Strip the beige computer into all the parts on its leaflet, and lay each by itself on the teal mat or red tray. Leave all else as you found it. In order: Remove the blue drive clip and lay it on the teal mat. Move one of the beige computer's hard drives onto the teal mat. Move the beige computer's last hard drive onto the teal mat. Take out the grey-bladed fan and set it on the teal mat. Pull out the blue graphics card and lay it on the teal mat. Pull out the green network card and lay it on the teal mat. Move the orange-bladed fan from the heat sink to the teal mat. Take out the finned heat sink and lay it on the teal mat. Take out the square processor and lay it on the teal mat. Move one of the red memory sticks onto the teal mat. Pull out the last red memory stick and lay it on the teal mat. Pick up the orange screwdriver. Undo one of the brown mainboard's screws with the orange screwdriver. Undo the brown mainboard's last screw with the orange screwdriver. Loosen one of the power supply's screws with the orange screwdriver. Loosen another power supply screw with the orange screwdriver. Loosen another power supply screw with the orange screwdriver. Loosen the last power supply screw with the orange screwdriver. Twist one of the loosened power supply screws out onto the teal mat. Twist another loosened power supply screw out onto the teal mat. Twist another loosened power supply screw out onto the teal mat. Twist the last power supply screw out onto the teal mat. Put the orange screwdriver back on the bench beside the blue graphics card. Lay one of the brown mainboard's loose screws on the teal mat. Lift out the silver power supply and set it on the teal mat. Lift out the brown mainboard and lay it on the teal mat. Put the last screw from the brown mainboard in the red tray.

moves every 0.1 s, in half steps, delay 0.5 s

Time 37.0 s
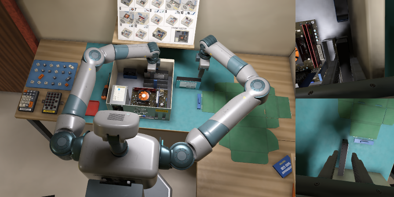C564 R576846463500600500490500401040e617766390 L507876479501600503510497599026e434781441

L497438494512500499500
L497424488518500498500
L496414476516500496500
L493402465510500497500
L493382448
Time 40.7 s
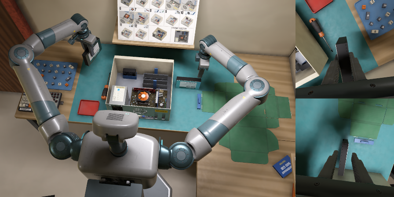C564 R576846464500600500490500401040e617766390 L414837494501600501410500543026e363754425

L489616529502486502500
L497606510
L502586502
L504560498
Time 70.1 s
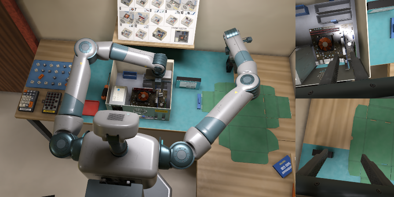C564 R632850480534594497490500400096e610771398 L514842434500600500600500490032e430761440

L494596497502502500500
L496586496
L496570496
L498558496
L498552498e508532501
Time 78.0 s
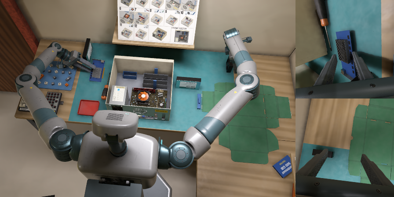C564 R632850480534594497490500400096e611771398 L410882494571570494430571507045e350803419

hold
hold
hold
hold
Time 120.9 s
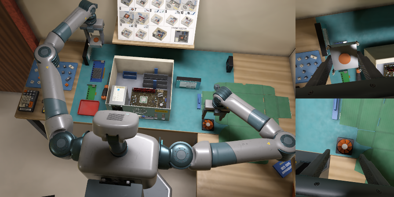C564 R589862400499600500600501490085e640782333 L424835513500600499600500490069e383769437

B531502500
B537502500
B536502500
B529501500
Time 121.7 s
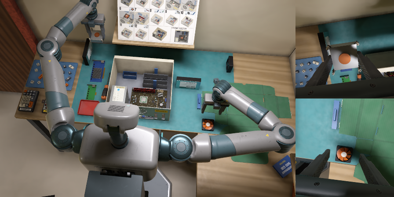C564 R589863412499600500600501490085e641782346 L425835525500600500600500490069e385770449

hold
hold
hold
hold
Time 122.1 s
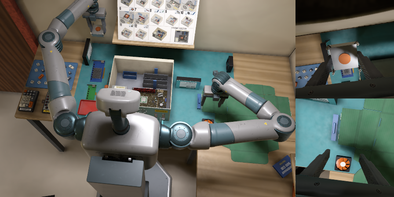C564 R590863420499600499600501490085e641782352 L425835533500600499600500490069e383769457

L495492492502500500500
hold
hold
hold
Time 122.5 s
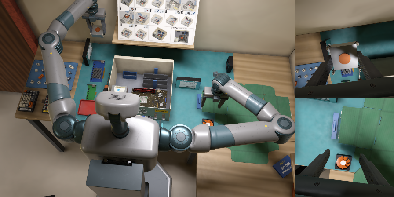C564 R590863420499600500600501490085e641782353 L425835532500600499600500490069e385769457

hold
hold
L498516496
L500540498
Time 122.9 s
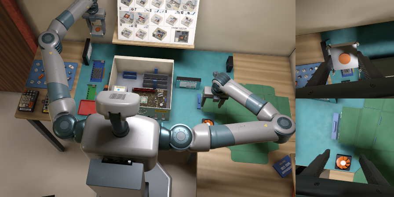C564 R590862419499600500600501490085e641782353 L425835532500600500600500490069e384769457

L500580500
L502612502
L504636502
L504646500
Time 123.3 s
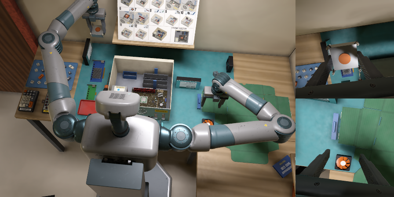C564 R590863420499600500600501490085e641782353 L425835533500600500600500490069e384769457

L504646496
L502642496
L500618496
L500592496
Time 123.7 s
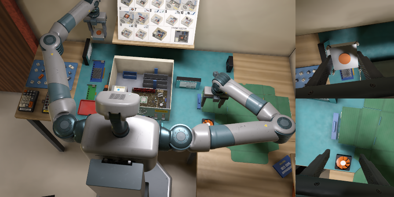C564 R590862419499600500600501490085e641782353 L425845533500600500600500490069e384775458

L498564496
L498544496
L498524496
hold
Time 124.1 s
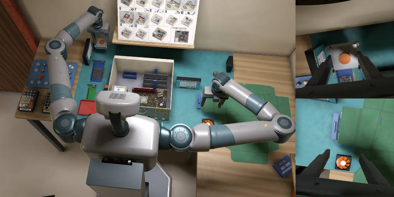C564 R590862420499600500600501490085e641782353 L426869533500600500600500490069e386787458

hold
hold
hold
L498500498
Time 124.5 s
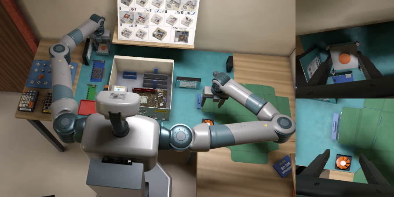C564 R590862420499600500600501490085e641782353 L426882533500600500600500490069e388795458

L498502498
L498504498
L500506496
L500506496
L498506496
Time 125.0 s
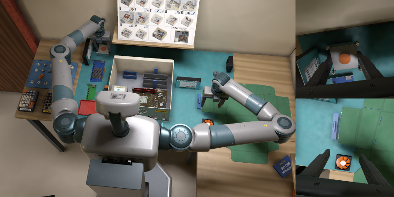C564 R590862420499600500600501490085e641782353 L426883533500600500600500490069e388796458

L498506496
L498506498
L498498498
hold
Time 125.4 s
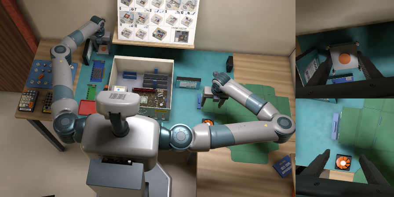C564 R590862420499600500600501490085e641782353 L426884533500600500600500490069e389796458

hold
hold
hold
hold
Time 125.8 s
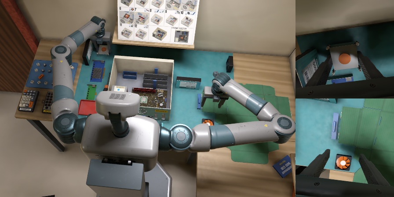C564 R590862419499600500600501490085e641782353 L426885533500600500600500490069e389797458

L498498496500500500516
hold
hold
hold
hold
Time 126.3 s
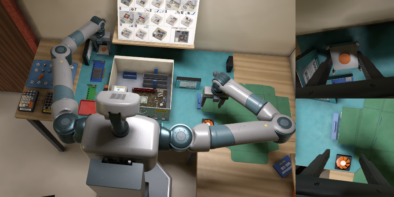C564 R590862420499600500600501490085e641782353 L426885533500600500600500490069e389797458

hold
L498476498
L498454498
L498432498
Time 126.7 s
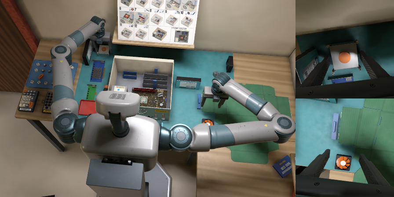C564 R590862420499600500600501490085e641782353 L426885533500600500600500490085e389797458

L498422498
L498408496
L498398496
L498398496
L498410496
L498438496
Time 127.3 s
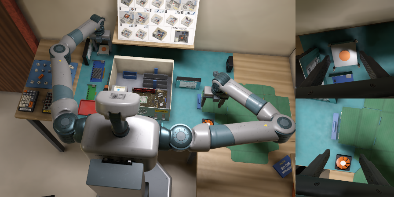C564 R590862420499600500600501490085e641782353 L426880533500600500600500490085e388794458

hold
L498486498
hold
hold
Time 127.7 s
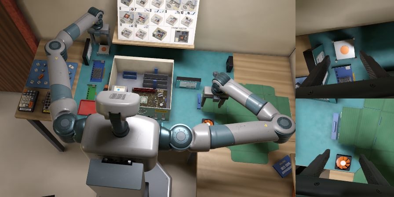C564 R590862420499600500600501490085e641782353 L426865533500600500600500490085e385786458

hold
B499500500
B490499500
B475498500
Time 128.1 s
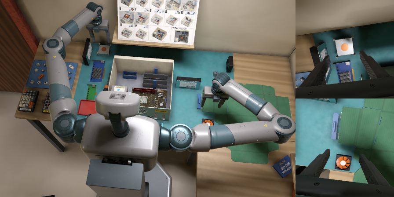C564 R590862419499600500600501490085e641782353 L426858533500600500600500490085e385782458

B462498501
B457498501
B462498500
B476498500
hold
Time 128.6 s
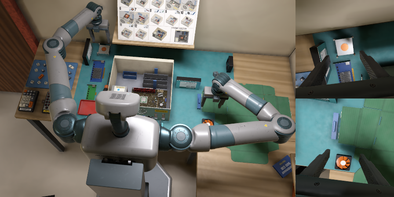C564 R590863419499600499600501490085e641782351 L426858532500600499600500490085e385782457

hold
hold
hold
hold
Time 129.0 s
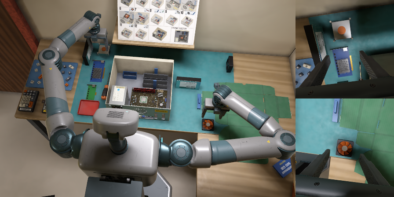C564 R589862400499600500600501490085e641782334 L425856513500600501600500490085e383782440

hold
hold
hold
hold
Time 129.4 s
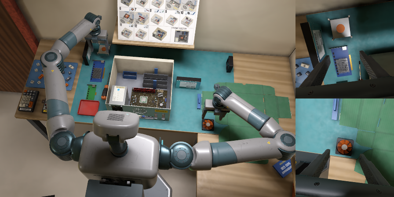C564 R589863402499600499600501490085e641782334 L425859514500600499600500490085e385782438

hold
hold
hold
hold
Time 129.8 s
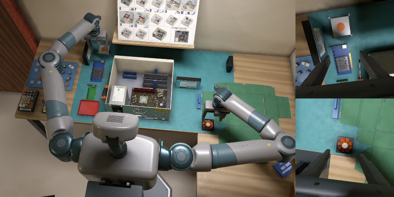C564 R589862399499600500600501490085e641782333 L425857512500600500600500490085e384782438

R486468503500500500460
R469438511500500500460
R440418522500500500470
R411416533
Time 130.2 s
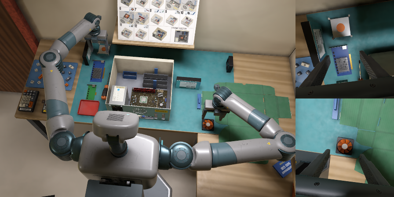C564 R589862400499600500600501490085e641782333 L425858513500600500600500490085e384782438

R386430543
R372444548e456448653
R364460553e447446658
R362468553e433448659
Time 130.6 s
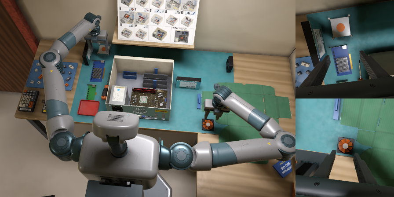C564 R587859401499600500600501490045e640782334 L425857513500600500600500490085e384782438

R360476553e422454656
R360482553e410464653
R359488556e400468648
R359490558e395474639
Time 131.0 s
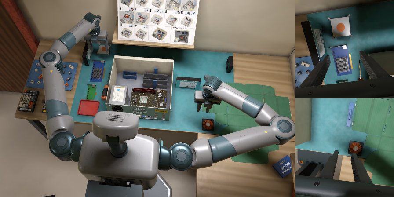C564 R572847407500600500600500490037e637775352 L425857513500600500600500490085e384782438

R359492558502500500500e386478631
R361494557e379484622
R361496557e376488612
R361498557e371494603
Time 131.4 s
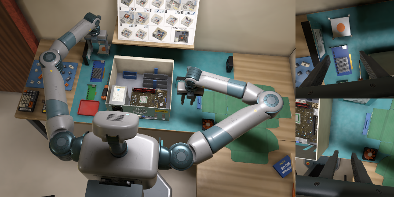C564 R551843416500600499600500490037e625767377 L425858513500600500600500490085e384782438

R361498559e368496593
R363500557e369502583
R374500552e382502567
R392500544
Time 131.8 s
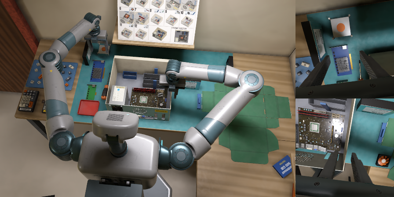C564 R529842426501600499600499490037e608763398 L425858513500600500600500490085e384782438

R428498529
hold
hold
R498498500
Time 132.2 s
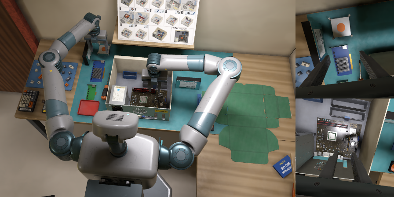C564 R507842435501600500600499490037e587761414 L425858513500600500600500490085e384782438

hold
hold
R500528498
R502560498
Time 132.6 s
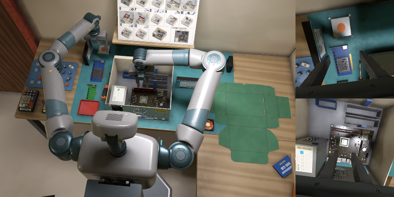C564 R493842441501600500600499490037e574761421 L425858513500600500600500490085e384782438

R502596498
R502618498
R502628498500500502500e493580513
R502632498
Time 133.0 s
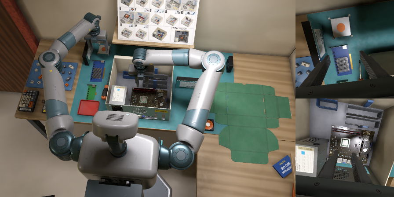C564 R493842442500600500600500490037e574761421 L425857513500600500600500490085e384782438

R502626498
R502616498
R502596498
R502572498
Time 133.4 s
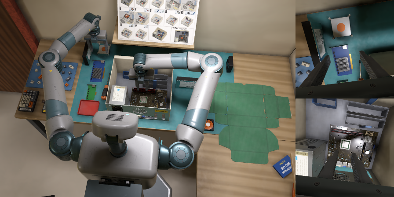C564 R493854442500600500600500490037e573769422 L425858513500600500600500490085e384782438

R502544496
hold
R500506498
hold
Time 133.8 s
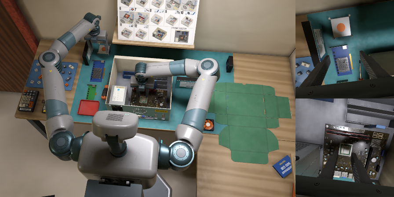C564 R493875442500600500600500490037e572782424 L425858513500600500600500490085e384782438

hold
hold
R502500498
R502504498
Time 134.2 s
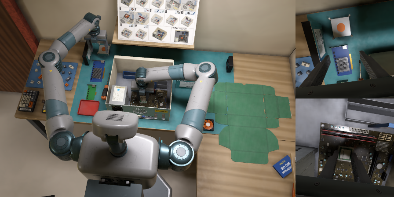C564 R493884442500600500600500490037e571788424 L425858513500600500600500490085e384782438

R502508498
R502510498
R500508498
R500506498
R502498498
hold
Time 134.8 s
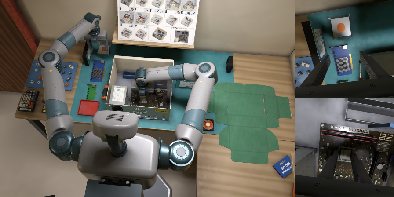C564 R493885442500600500600500490037e571788424 L425858513500600500600500490085e384782438

hold
R500498498
hold
hold
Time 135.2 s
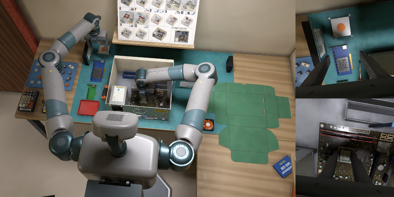C564 R493886442500600500600500490037e571789424 L425857513500600500600500490085e384782438

R500498498500500500496
hold
R502498498500500500496
hold
R500498498500500500496
hold
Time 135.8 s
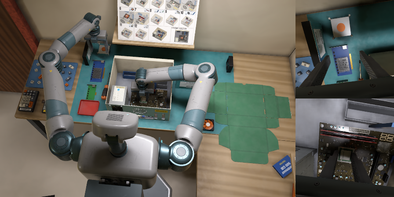C564 R493886442500600500600500490037e571789424 L425858513500600500600500490085e384782438

hold
hold
R500486498
R500468498
R500440498
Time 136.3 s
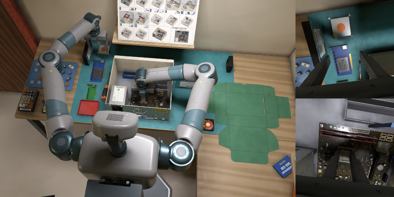C564 R493886442500600500600500490029e571789424 L425858513500600500600500490085e384782438

R504414498
R516390502
R531378507
R554376519
R575384529e565428464
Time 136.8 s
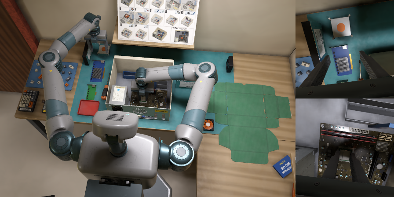C564 R493883442500600500600500490029e571788424 L425858513500600500600500490085e384782438

R598396537
R612408542
R623422543
R629436542
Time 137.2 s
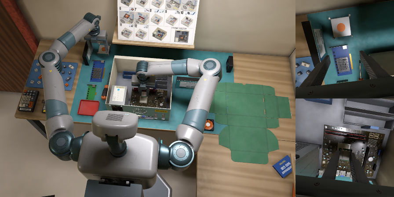C564 R496867443500600500600500490029e575779423 L425858513500600500600500490085e384782438

R635448543
R640460541e571492445
R642470541e569496443
R646480538e563502446
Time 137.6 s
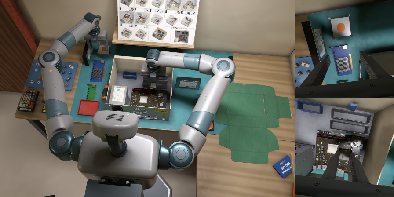C564 R511851449499600500600501490029e586769416 L425858513500600500600500490085e384782438

R646492534e557510448
R648502532
R647516528
R645528524
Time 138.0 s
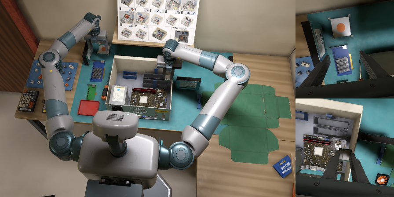C564 R532843456499600500600501490029e599766407 L425858513500600500600500490085e384782438

R641542521
R636556517e533534467
R628574512
R615592507
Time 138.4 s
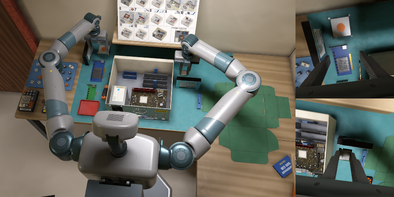C564 R555842462499600500600501490029e609767398 L425858513500600500600500490085e384782438

R593610503
R570624499
R542634498
R520636496e489560513
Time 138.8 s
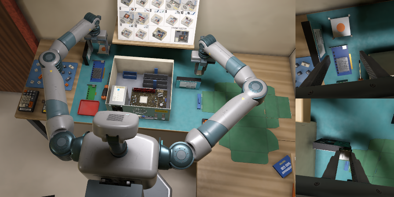C564 R577849466499600499600501490029e616772391 L425857513500600500600500490085e384782438

R506618497
R500592498
R500564498502502500500
R500544496
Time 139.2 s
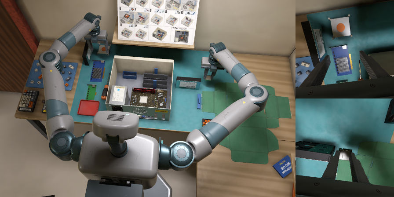C564 R592867466499600499600501490029e620780388 L425857513500600500600500490085e384782438

R498524496
hold
hold
R498500498
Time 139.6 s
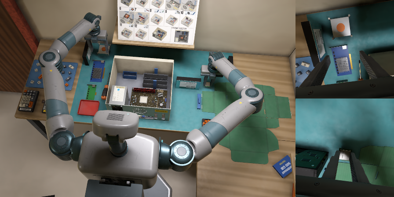C564 R594885466500600499600500490029e618788389 L425858513500600500600500490085e384781438

hold
hold
R498500498500500500516
hold
hold
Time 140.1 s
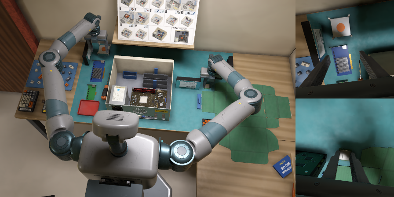C564 R594889466500600500599500489029e618791390 L425857513500600500600500490085e384781438

hold
hold
hold
hold
hold
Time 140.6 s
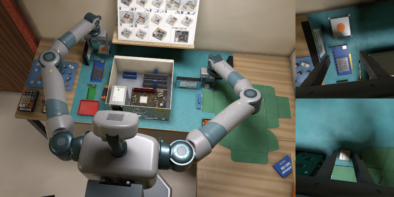C564 R594890466500600500599500489045e618791390 L425858513500600500600500490085e384781438

R498496498
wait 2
R498462498
R498426498500504500500
R498386500500522500500
R496366496500546500500
R483360494500564500500
R465366491500574500467e500438498
R434382484498580500500e489442511
